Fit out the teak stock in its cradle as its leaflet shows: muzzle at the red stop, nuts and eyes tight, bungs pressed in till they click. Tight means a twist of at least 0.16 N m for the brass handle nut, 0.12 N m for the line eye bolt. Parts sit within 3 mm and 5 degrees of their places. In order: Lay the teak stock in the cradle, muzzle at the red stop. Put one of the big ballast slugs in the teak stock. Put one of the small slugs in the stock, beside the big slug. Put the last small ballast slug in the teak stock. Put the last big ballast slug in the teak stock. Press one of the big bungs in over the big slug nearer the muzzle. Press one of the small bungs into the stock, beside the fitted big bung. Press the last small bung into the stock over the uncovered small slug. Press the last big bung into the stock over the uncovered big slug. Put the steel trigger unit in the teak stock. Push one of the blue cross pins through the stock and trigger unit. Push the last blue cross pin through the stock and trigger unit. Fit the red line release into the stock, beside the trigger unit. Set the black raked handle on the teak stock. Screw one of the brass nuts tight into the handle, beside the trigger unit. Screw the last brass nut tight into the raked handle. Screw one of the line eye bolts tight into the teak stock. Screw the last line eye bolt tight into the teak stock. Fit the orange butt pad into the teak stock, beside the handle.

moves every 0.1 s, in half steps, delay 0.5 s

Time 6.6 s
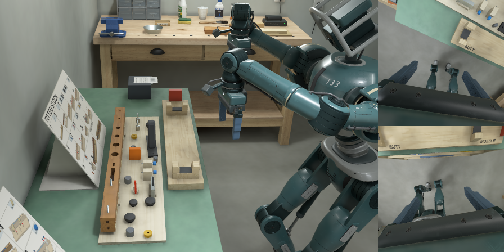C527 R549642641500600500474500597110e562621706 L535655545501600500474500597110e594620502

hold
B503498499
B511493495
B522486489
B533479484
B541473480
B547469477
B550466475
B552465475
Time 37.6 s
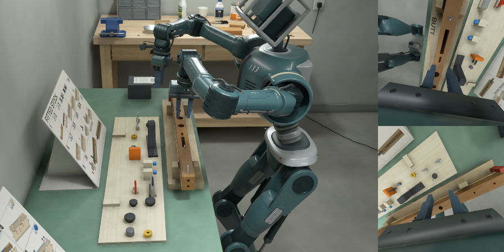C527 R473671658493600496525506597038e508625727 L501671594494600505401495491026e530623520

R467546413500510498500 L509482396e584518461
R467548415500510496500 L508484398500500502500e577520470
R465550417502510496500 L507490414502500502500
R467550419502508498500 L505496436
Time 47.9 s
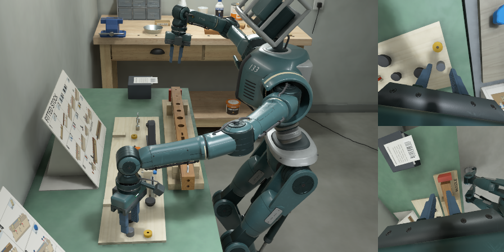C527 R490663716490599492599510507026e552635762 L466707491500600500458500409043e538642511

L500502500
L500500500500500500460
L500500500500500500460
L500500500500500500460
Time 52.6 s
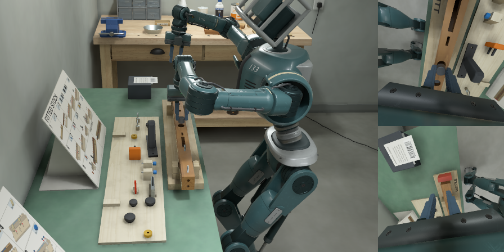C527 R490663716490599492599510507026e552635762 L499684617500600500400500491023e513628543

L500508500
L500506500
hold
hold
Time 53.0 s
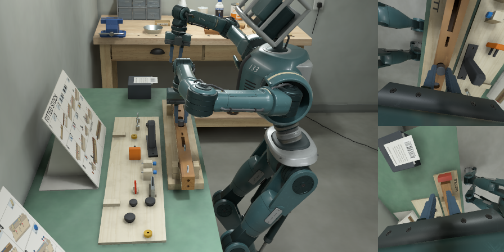C527 R490663716490599492599510507026e552635762 L499687617500600500400500491023e513630543

hold
L500506500
L500512500
L500510500
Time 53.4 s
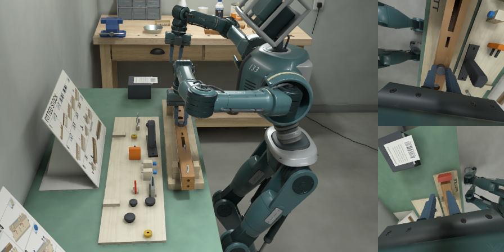C527 R490663716490599492599510507026e552635762 L499689617500600500400500491023e513630543

hold
hold
L500500500500500500514
L500500500500500500511
hold
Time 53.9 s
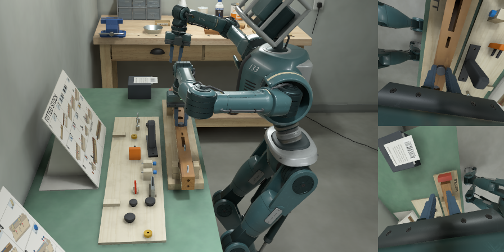C527 R490663716490599492599510507026e552635762 L499690617500600500400500491023e513631543

hold
hold
hold
L500490500
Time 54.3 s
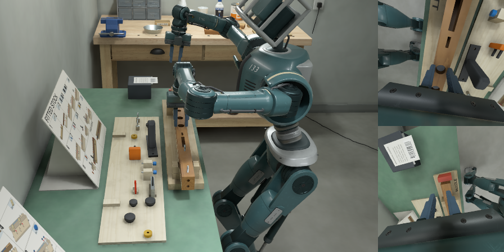C527 R490663716490599492599510507026e552635762 L499691617500600500400500491034e513631543

L498480496500498500518
L496472482500486500500
L491472463500472500500e519480469
L485476439500454500500e530482450
L482482422500442500500e539488437
L481490414500436500500
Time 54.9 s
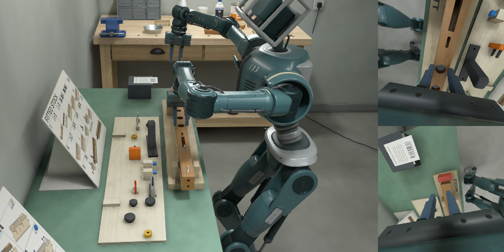C527 R490663716490599492599510507026e552635762 L499689617500600500400500491034e513631543

L479494414500436500500
L479498414500436500500
L479500414500436500500
L479502414500436500500
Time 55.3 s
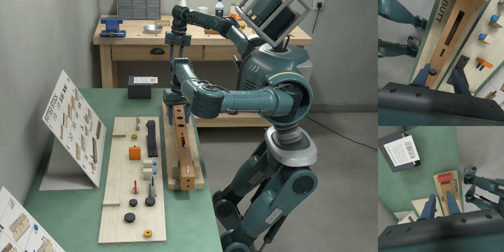C527 R490663717490599492599510507026e552635762 L496684606500600500406500465052e517627536

L479504414500436500500
L481508416500436500500
L481510416500436498500
L479512414500436498500e538502473
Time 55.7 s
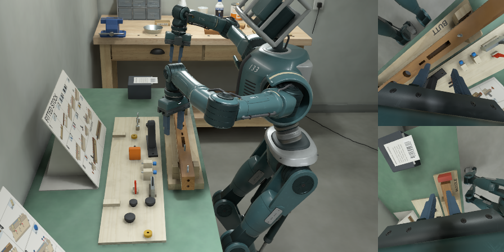C527 R490663716490599492599510507026e552635762 L491683585500600500439500421052e529628520

L477516414500436500500e536506475
L479518416500436502500e532512479
L479524414500436500500e528512482
L479530414500436500500
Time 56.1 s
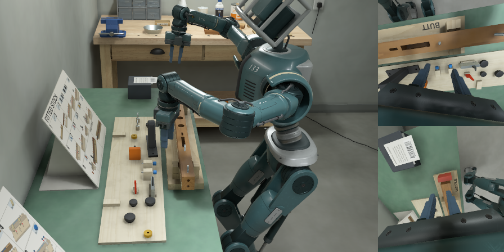C527 R490663716490599492599510507026e552635762 L487684566500600500484500401052e539631511

L479538416500438500500
L481552420500440500500
L482562428500446500500
L488564451498464500500
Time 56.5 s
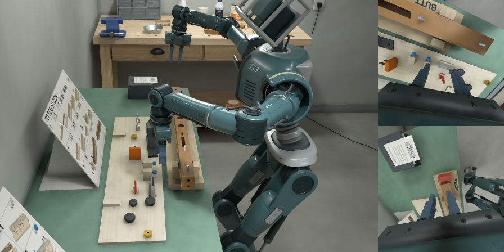C527 R490663716490599492599510507026e552635762 L482688547500600501533501406052e546632506

L494554475498482500500
L499530494
L500510500
L500500500
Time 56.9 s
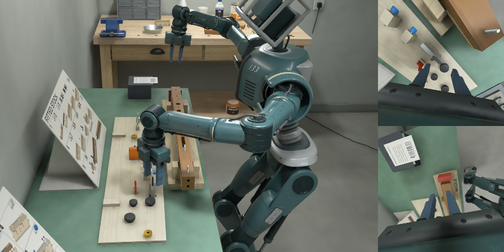C527 R490663716490599492599510507026e552635762 L478699530500600501571500430052e549637504

hold
hold
hold
hold
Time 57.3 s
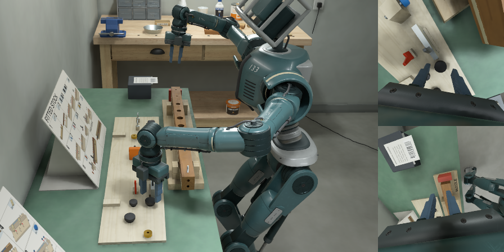C527 R490663716490599492599510507026e552635762 L477707527500600500577500436052e548639505

L498510502
L498518502
L500520500
L500518500
L500512500
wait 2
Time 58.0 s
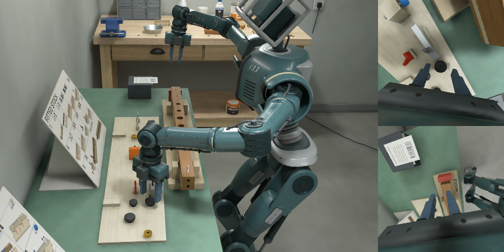C527 R490663716490599492599510507026e552635762 L477708527500600500576500436052e548640505

L500500500500500500460
L500500500500500500460
L500500500500500500460
L500500500500500500460
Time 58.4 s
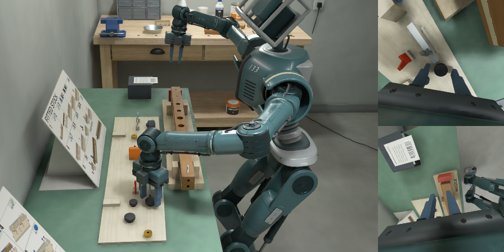C527 R490663716490599492599510507026e552635762 L477711527500600500576500436052e547641505

hold
hold
hold
hold
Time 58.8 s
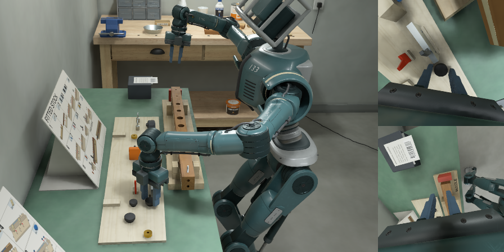C527 R490663716490599492599510507026e552635762 L477711527500600500576500436032e547641505

L500490500
L500478500
L500468502
L502460502
L503448510500506500500
L506438525500514500500e504472500
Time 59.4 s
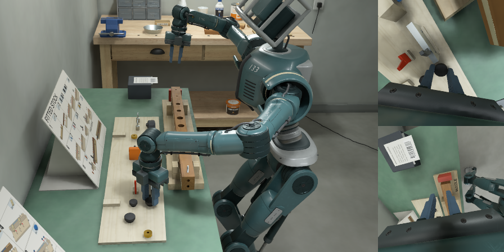C527 R490663716490599492599510507026e552635762 L477711527500600500576500436031e548641505

L510436549500528500500e498470504
L514440573500540500500e489480507
L517452588500550500500e479486512
L518462594500554498500e472480518
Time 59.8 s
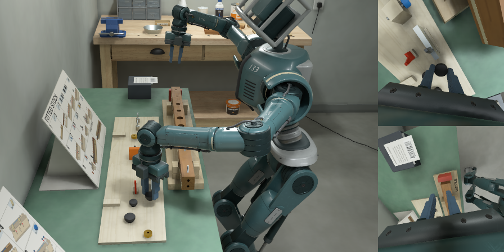C527 R490663716490599492599510507026e552635762 L477703527500600500576500435031e549638504

L520470598500554498500
L520476600500556500500
L520482600500558500500
L520486600500556500500
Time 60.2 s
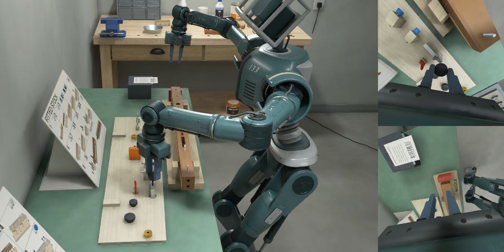C527 R490663716490599492599510507026e552635762 L479691537499600500562500422031e548634505

L520490602500556500500
L520492602500558500500
L520494602500558500500e449484554
L520496602500558500500
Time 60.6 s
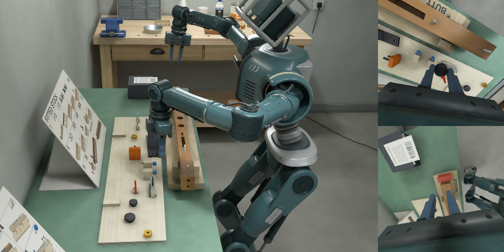C527 R490663716490599492599510507026e552635762 L484683561500600500519500402031e538629511

L520496602500556500500
L520500602500556498500
L520502602502558498500
L520504602502558500500
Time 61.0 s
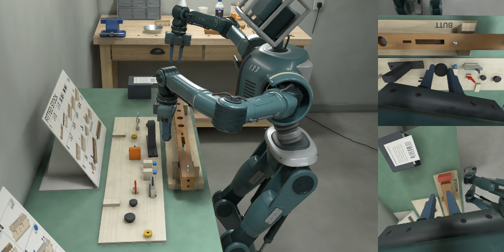C527 R490663716490599492599510507026e552635762 L488681581500600499481499402031e530628519

L520506600500556502500
L518510596500554500500
L513512579500544500500
L509514557502532500500
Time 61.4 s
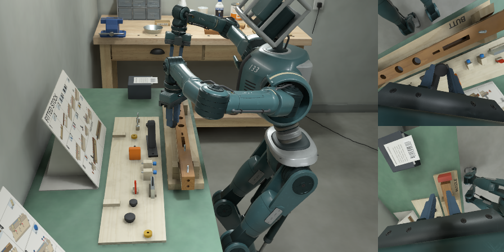C527 R490663716490599492599510507026e551635762 L493681606500600499436500423031e516626538

L506510529502516500500
hold
hold
L500498500500500500500
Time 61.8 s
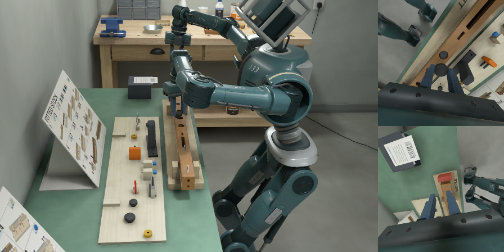C527 R490663717490599492599510507026e551635762 L497682628500600499410500456031e509627555

hold
L500500500
hold
hold
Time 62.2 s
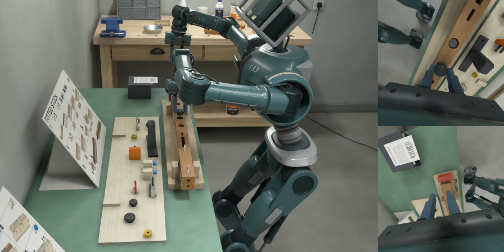C527 R490663716490599492599510507026e551635762 L498684633500600500406500466031e508628558

L500510500500500498500
L500518502499500494500
L498516502
L498510500e500498502
L500510498
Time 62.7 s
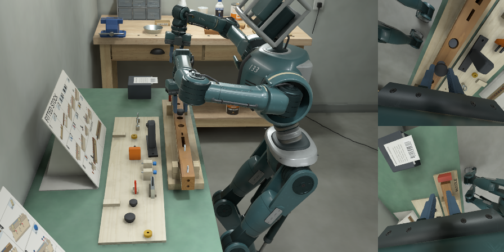C527 R490663716490599492599510507026e552635762 L498684633500600500406500466031e508628559

L502512500
L500508500
hold
L500500500
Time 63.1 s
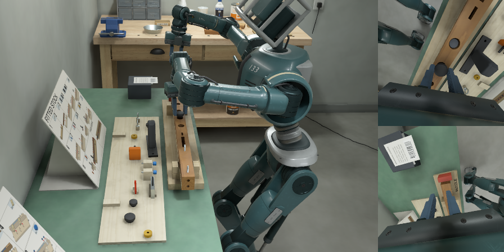C527 R490663716490599492599510507026e552635762 L497687633503600499406502466031e508629559

hold
L500502500
L500504500
L500508500
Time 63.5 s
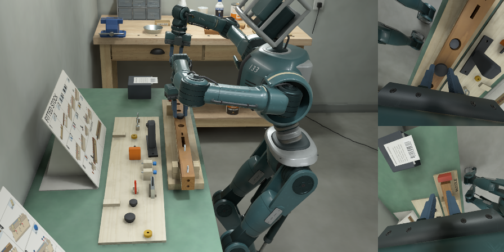C527 R490663716490599492599510507026e552635762 L498689633503600499406502466031e508629559

L500510500
L500508500
L500510500
L500510500
L500512500
hold
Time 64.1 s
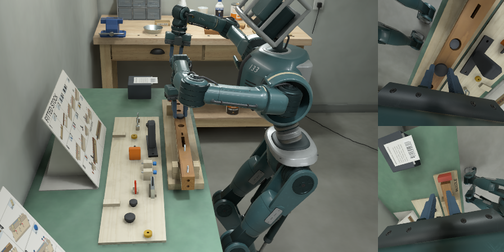C527 R490663716490599492599510507026e552635762 L498690633503600499406502466031e507630559

hold
L500506500
L500502500
L500498500
hold
L500496502
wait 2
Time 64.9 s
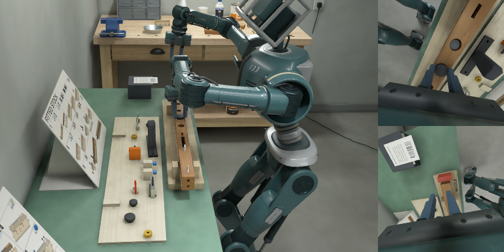C527 R490663716490599492599510507026e552635762 L498690633502600499406502466031e507630559

L500496500500500500515
L500496500500500500511
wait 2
L500502500
hold
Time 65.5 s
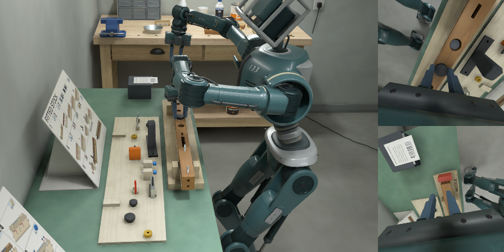C527 R490663716490599492599510507026e552635762 L498690633502600499406502466032e507630559

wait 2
L500490500
L498480496500500500503
L492476477502492500500
L486478453502482500500
